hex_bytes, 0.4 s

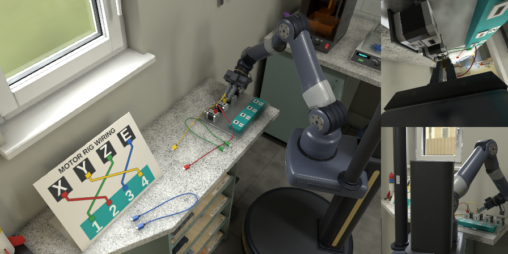R 170 1091 1285, -49 59 -64, 80 0 -61, 11. Base. Camera 1180, 0 71 71, 100 0 0

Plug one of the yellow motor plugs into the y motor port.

8597FF83E800800800FFF800800800
